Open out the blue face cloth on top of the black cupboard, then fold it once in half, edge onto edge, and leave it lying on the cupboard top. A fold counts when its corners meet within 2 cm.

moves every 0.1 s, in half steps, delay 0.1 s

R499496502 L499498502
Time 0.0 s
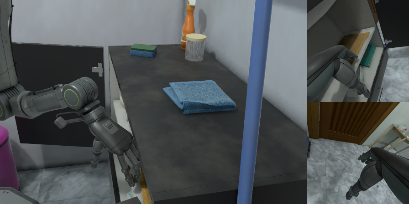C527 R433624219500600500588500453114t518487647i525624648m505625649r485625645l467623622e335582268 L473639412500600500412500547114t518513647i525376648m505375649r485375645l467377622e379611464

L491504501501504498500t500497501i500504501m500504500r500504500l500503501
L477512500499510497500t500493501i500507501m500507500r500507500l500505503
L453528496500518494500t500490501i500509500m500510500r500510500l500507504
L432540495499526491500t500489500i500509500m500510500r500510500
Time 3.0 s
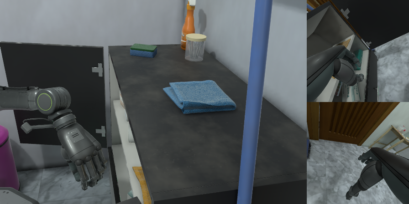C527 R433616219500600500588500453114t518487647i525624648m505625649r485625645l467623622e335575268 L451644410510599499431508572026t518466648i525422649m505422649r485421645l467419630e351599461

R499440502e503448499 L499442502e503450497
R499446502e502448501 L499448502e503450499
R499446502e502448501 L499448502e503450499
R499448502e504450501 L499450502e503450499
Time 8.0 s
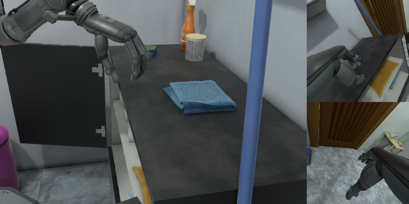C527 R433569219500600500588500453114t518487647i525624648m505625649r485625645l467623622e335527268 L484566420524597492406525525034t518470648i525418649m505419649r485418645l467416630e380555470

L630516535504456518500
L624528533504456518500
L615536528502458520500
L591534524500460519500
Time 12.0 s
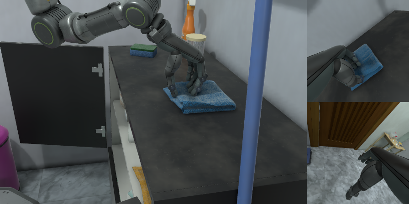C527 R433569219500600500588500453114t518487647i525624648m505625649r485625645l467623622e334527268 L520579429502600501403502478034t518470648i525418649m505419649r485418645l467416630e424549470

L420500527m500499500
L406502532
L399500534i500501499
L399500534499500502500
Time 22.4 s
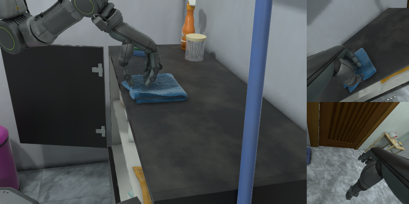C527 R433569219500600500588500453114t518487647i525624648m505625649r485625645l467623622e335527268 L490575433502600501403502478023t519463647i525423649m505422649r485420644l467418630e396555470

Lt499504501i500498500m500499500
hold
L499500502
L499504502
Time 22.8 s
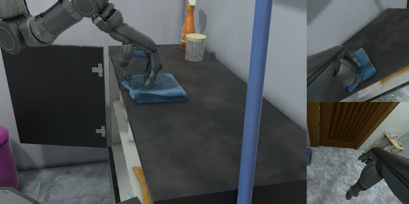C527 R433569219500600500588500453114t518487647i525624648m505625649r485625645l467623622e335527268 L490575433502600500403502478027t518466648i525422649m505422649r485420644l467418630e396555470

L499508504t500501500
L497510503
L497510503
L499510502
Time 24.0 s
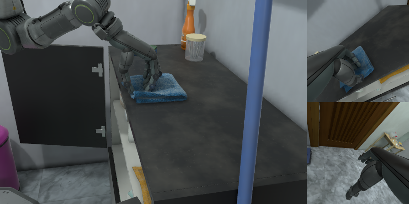C527 R433569219500600500588500453114t518487647i525624648m505625649r485625645l467623622e335527268 L490580433502600500403502478027t518467648i525422649m505422648r485421644l467418630e394555469

Li500498501
hold
Li501498500
hold
Lt500499500i500503500m500502500r500502500l500502500
Lt500496500i500505500m500505500r500504500l500505500
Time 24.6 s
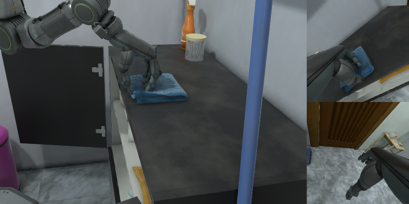C527 R433569219500600500588500453114t518487647i525624648m505625649r485625645l467623622e335527268 L490580433502600500403502478028t518467648i525421649m505422649r485421644l467418630e394555469

Li500505500r500505500
L497500503502500501500t500496500i500506500m500505500r500505500l500505500
L497500503t500496500i500506500m500505500r500505500l500505500
Lt500496500i500506500m500505500r500505500l500505500
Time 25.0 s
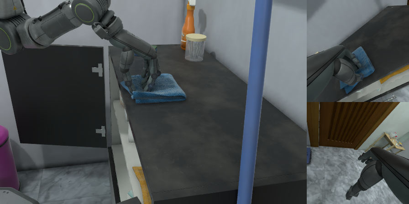C527 R433569219500600500588500453114t518487647i525624648m505625649r485625645l467623622e335527268 L490579433502600501403502478019t518464648i525427650m505427649r485426645l467424630e394555469

Lt500495500i500507499m500505500r500505500l500505500
Lt500495500i500508499m500505500r500505500l500505500
Lt500494499i500508499m500506499r500505500l500505500
Lt500492499i500507499m500506499r500505500l500505500
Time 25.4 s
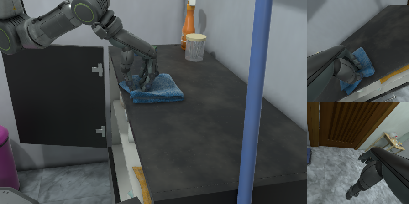C527 R433569219500600500588500453114t518487647i525624648m505625649r485625645l467623622e335527268 L490579433502600501403502478011t518462649i525433650m505432650r485433645l467431630e394555469

Lt500494499i499508499m500506499r500505500l500505500
Lt500497499i499503499m500506500r500505500l500505500
Lm500506500r500505500l500505500
Li500501499m500507499r500505500
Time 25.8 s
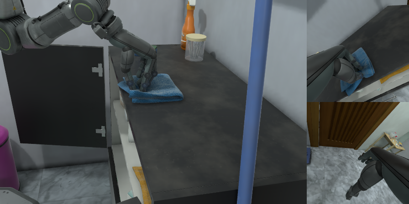C527 R433569219500600500588500453114t518487647i525624648m505625649r485625645l467623622e335527268 L490579433502600501403502478007t517461649i525437651m505436650r485438645l467437630e394555469

Lt501487497i500506498m500503498
Lt503474492i499512495m501505496
Lt504463487i498517493m501508495
Lt504463485i498517492m501509495
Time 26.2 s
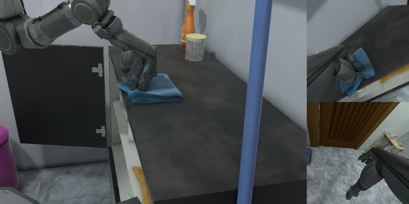C527 R433569219500600500588500453114t518487647i525624648m505625649r485625645l467623622e335527268 L490579433502600501403502478004t517461649i524442649m505439649r485443645l467440630e394555469

L499500504
L501492503
L503480503t504464485
L505460504m500509496
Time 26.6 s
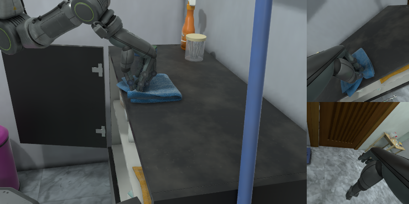C527 R433569219500600500588500453114t518487647i525624648m505625649r485625645l467623622e335527268 L490579433502600501403502477000t517460649i529445648m505439649r485443645l467440630e394555469

L505448504t504463485
L503458503
hold
Lm501509495
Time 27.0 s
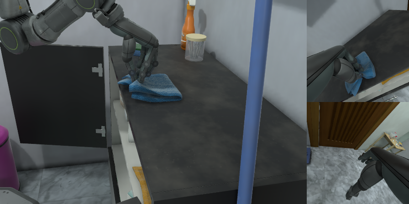C527 R433569219500600500588500453114t518487647i525624648m505625649r485625645l467623622e335527268 L491572433502600501403502477000t517460649i529445648m505440649r485443645l467440630e398555470

hold
L499498502
L501496503
L505484504
L511472506498500499500
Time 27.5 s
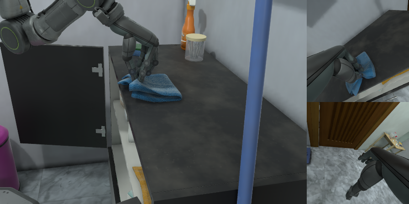C527 R433569219500600500588500453114t518487647i525624648m505625649r485625645l467623622e335527268 L491571433502600501403502477000t517460649i529445648m505440649r485443645l467440630e399555470

L512464508
L512466508
L506476506
L503488503
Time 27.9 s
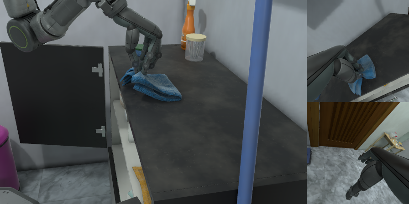C527 R433569219500600500588500453114t518487647i525624648m505625649r485625645l467623622e335527268 L493566434502600500403502477000t517460649i529445648m505440649r485443645l467440630e404554472

hold
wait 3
L499502502
L496512501
L490528499
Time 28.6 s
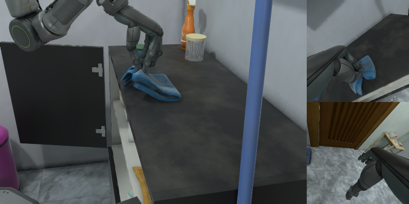C527 R433569219500600500588500453114t518487647i525624648m505625649r485625645l467623622e335527268 L494565434502600500403502477000t517460649i529445648m505440649r485443645l467440630e406553473

L484544498
L480552495500502500500
L484550498
L490542499
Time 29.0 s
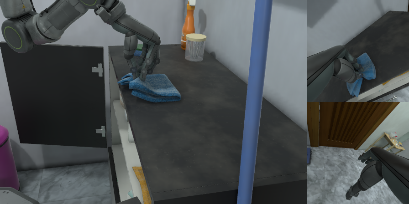C527 R433569219500600500588500453114t518487647i525624648m505625649r485625645l467623622e335527268 L491571433502600500403502478000t517460649i529445648m505440649r485443645l467440630e400554471

L495534502
L497530503r500499500
L499518502t503474491i496505498m500501498r500493501l499494501
L499510502t501495497i497489501m500489500r500485501l499485501
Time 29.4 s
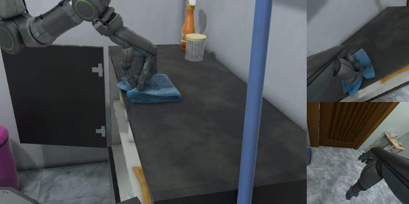C527 R433569219500600500588500453114t518487647i525624648m505625649r485625645l467623622e335527268 L490578433502600500402502478000t517460649i529445648m505440649r485443645l467440630e395555470

Lt501510499i498476502m500478501r500481500l500476500
Lt502515500i499478501m500482500r500480500l501483499
Lt502516501i498478499m500483500r500488499l501490499
Lt500506500i498484498m500489500l501496500
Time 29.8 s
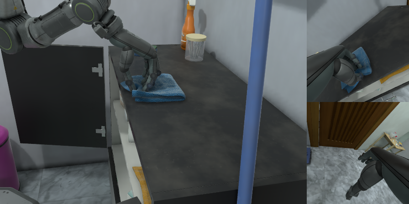C527 R433569219500600500588500453114t518487647i525624648m505625649r485625645l467623622e335527268 L490579433502600500402502478025t518467648i526426649m505423649r485423645l466418630e394555470

Lt499500500i498488498m500492500
Lt500498500m500496501r500499500
Li499498500
Lt500499500i500501501m500500501
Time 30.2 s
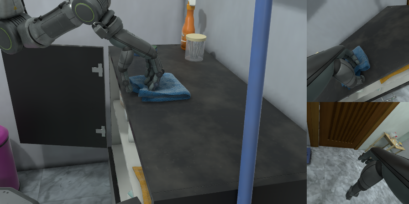C527 R433569219500600500588500453114t518487647i525624648m505625649r485625645l467623622e335527268 L490579433502600500402502478043t518472648i524411647m505413648r485417644l467414630e394555470

Li500502501m500501501
Li501503501m500502501
Li501504501m500502501
Li501504501m500503500
Li500504501
Li500504500m500502500
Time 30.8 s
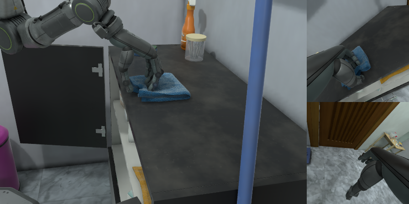C527 R433569219500600500588500453114t518487647i525624648m505625649r485625645l467623622e335527268 L490579433502600501402502478039t518471648i525414649m505415649r485417645l467414630e394555470

Li500504500
Lm500501500
hold
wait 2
L499484504499498502500
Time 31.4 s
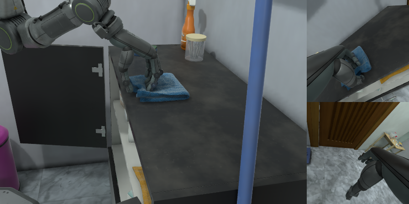C527 R433569219500600500588500453114t518487647i525624648m505625649r485625645l467623622e335527268 L490579433502600500402502478036t518471648i525418649m505417649r485417645l467414630e394555470

L499470508t500499500i500504500m500502500r500502500l500501500
L498460531t500495500i500506500m500505500r500505500l500504500
L495462556501500498500i500504500m500505500l500504500
L493474580t500496500r500504500l500505500
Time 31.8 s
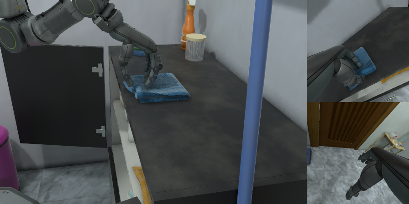C527 R433569219500600500588500453114t518487647i525624648m505625649r485625645l467623622e335527268 L490576434501600500403501477031t518470648i525422650m505420649r485419645l467415630e396555472

L492488588499500496500t500495499i500505499r500505500l500507500
L492496578t500499500i500500499r500501500l500502500
L493500557i500499500
L495498532
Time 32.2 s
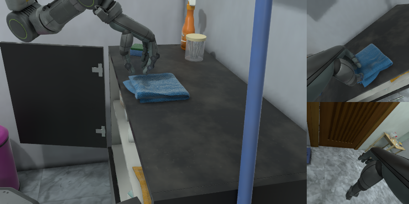C527 R433569219500600500588500453114t518487647i525624648m505625649r485625645l467623622e335527268 L489573449503600500403503477023t518465648i525425649m505423649r485424645l467422630e397551490

hold
hold
hold
hold
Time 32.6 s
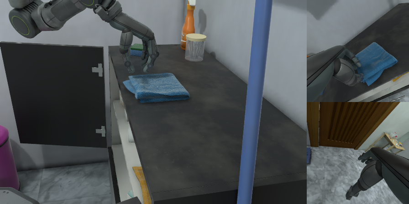C527 R433569219500600500588500453114t518487647i525624648m505625649r485625645l467623622e335527268 L489573452503600500403503477024t518465648i525423649m505423649r485423645l467420630e396549496

L499514504501500498500
L500530506501500496500
L497538508
L498534506
L499520504
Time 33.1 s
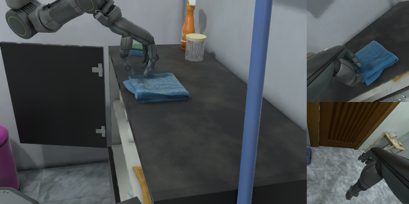C527 R433569219500600500588500453114t518487647i525624648m505625649r485625645l467623622e335527268 L489577453505600501403505477024t518465648i525423649m505423649r485423645l467420630e393550495

L499510502
hold
hold
hold
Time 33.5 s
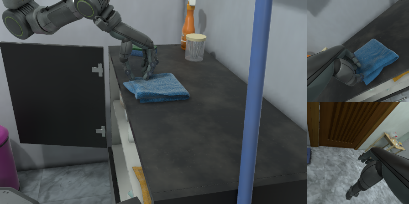C527 R433569219500600500588500453114t518487647i525624648m505625649r485625645l467623622e335527268 L489579453505600501403505477024t518465648i525424649m505423649r485423645l467420630e392550495

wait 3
Lt500499500i500502500m500502500r500502500l500503500
Lt500496500i500505500m500505500r500505500l500506500
Lt500496500i500505500l500506500
Lt500496500i500506500m500505500r500505500l500506500
Lt500496500i500506500m500505500r500505500l500506500
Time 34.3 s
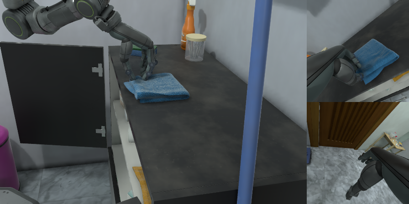C527 R433569219500600500588500453114t518487647i525624648m505625649r485625645l467623622e335527268 L489579453505600501403505477018t518463648i525427649m505427649r485427645l467426630e392550495

Lt500495500i500506500m500505500r500505500l500506499
Lt500495500i500507500m500505500r500505500l500507499
Lt500494500i500508499m500506500r500505500l500506500
Lt500493500i500509499m500506500r500505500l501505500
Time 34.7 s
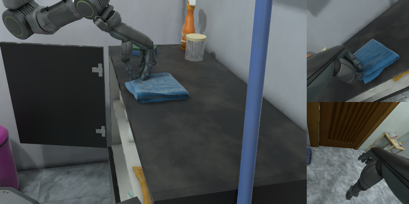C527 R433569219500600500588500453114t518487647i525624648m505625649r485625645l467623622e335527268 L489579453505600501403505477010t518460649i525432650m505432650r485433645l467434630e392550495

Lt500492499i500509498m500506499r500505500l501505500
Lt500491499m500507499r500505500
L499500502t500495499i500504499m500506500r500505500
Lt501483495i499509497m500504498
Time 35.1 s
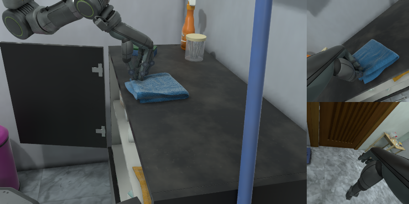C527 R433569219500600500588500453114t518487647i525624648m505625649r485625645l467623622e335527268 L489579453505600501403505477001t518458650i525439650m505438650r485439645l467440630e392550495

Lt503470489i498515494m501507496
L499500502t504461483i497520491m501509494
L499492502t504462484
L501480503
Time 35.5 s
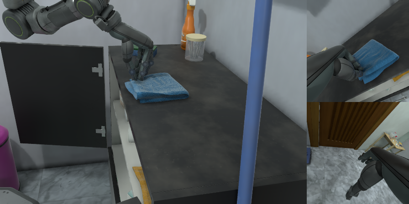C527 R433569219500600500588500453114t518487647i525624648m505625649r485625645l467623622e335527268 L489579453505600501403505477000t518456649i526440650m505440649r485442645l467441630e392550495

L505462504
L505452504i494519492
L504460501
L501478503
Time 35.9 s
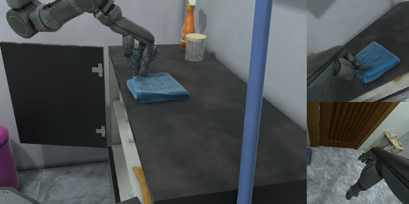C527 R433569219500600500588500453114t518487647i525624648m505625649r485625645l467623622e335527268 L489574453505600501403505477000t519454649i529440650m504440649r485443645l467441630e395549496

L499492502
hold
hold
L509486503
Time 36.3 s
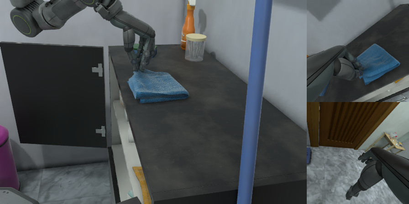C527 R433569219500600500588500453114t518487647i525624648m505625649r485625645l467623622e335527268 L490571453505600501403505477000t519454649i528440650m504440649r485443645l467441630e397548497

L523470506
L541450510501500503500
L554438515
L568438518
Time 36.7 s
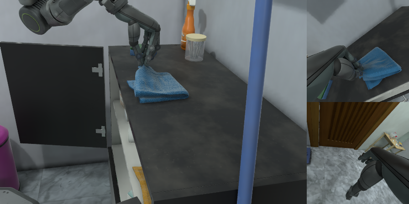C527 R433569219500600500588500453114t518487647i525624648m505625649r485625645l467623622e335527268 L494566454504600501403505477000t519454649i528440650m504440649r485443645l467441630e403547500

L580446520499500502500
L588458522
L591470524
L595484525
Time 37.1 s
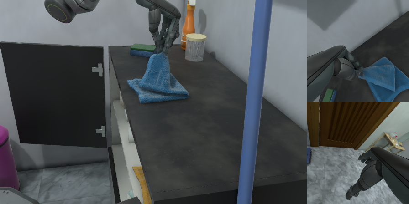C527 R433569219500600500588500453114t518487647i525624648m505625649r485625645l467623622e335527268 L508557457503600501403503477000t519455649i528440650m504440649r485443645l467441630e422537507

L596498523
L592516522
L588534521
L578550519
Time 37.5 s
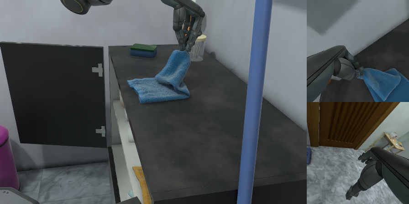C527 R433569219500600500588500453114t518487647i525624648m505625649r485625645l467623622e335527268 L523557461503600501403503477000t519455649i528440650m504440649r485443645l467441630e434530510

L566558517
L548556513
L533546509
L515528505
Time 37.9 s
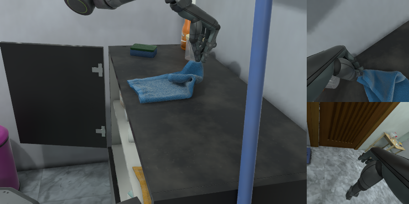C527 R433569219500600500588500453114t518487647i525624648m505625649r485625645l467623622e334527268 L536566464502600501403502477000t519454649i528440650m504440649r485443645l467441630e439530506

L504514501
hold
hold
hold
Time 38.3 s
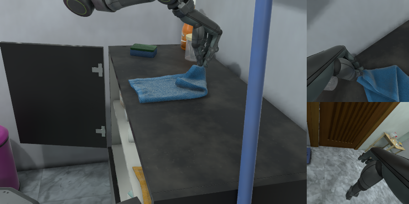C527 R433569219500600500588500453114t518487647i525624648m505625649r485625645l467623622e334527268 L538570464503600501403503477000t519454649i528440650m504440649r485443645l467441630e439531504

hold
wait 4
L504506501
L509518503
L518528504
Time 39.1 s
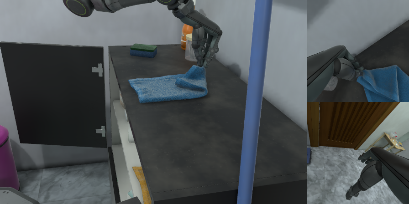C527 R433569219500600500588500453114t518487647i525624648m505625649r485625645l467623622e334527268 L539571464503600501403503477000t519454649i528440650m504440649r485443645l467441630e438531504

L521534505
L521530505
L515526505
L508514503
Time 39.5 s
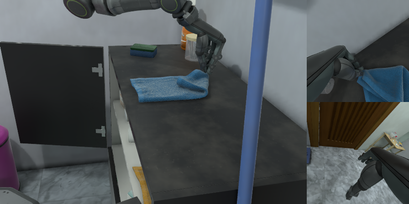C527 R433569219500600500588500453114t518487647i525624648m505625649r485625645l467623622e334527268 L543577465503600501403503477000t519454649i528440650m504440649r485443645l467441630e439532502

hold
hold
hold
Lt503468486i495516493m501507496r500499500l500498500
Lt501483493i496505497m500499498r500493500l499493500
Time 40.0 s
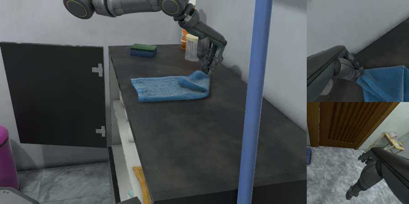C527 R433569219500600500588500453114t518487647i525624648m505625649r485625645l467623622e334527268 L543578465503600501403503477000t518454649i528440650m504440649r485443645l467441630e440532501

Lt500501498i498490501m500490500r500485501l499488501
L499498502t501508499i499488499m500488500r501489500l500487500
Lt501510500i499488499m501489501r500491500
Li499493499m500494500l501495500
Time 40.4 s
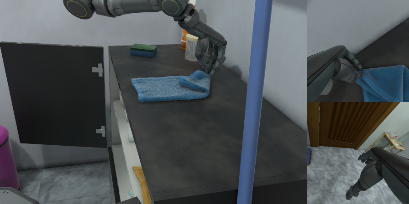C527 R433569219500600500588500453114t518487647i525624648m505625649r485625645l467623622e334527268 L543578465503600501403503477010t518457648i526430649m504430649r485430645l467427630e440532501

Lt500505500i500498500m500499500
Li500501500r500499500l500499500
L498488499498504499500t500506500i500498500m500497500r500496500l500496500
L496472499498508499500t500506500
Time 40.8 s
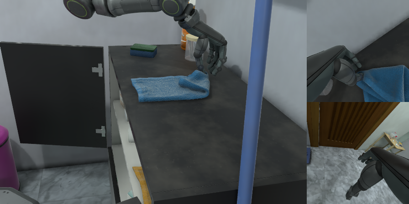C527 R433569219500600500588500453114t518487647i525624648m505625649r485625645l467623622e334527268 L543578465503600501403503477019t518464648i525426649m505427649r485426645l467424630e440532501

L488460487500516500500t500504500
L473460467501524498500t500499500
L460468445501532498500t500497500
L450476431499538497500
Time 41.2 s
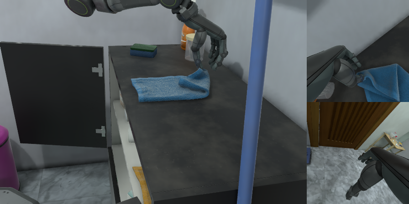C527 R433569219500600500588500453114t518487647i525624648m505625649r485625645l467623622e334527268 L541572462504600501401504488026t518467648i525424649m505423649r485423645l467421630e440531504

L445482428498540499500
L446486430498538499500
L454488439498534499500
L464490451498526499500
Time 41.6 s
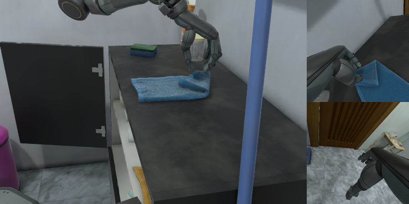C527 R433569219500600500588500453114t518487647i525624648m505625649r485625645l467623622e334527268 L532569449505600499401505511025t518466648i525424649m505423649r485423645l468420630e435534503

L477494470500518500500
L486496485
hold
hold
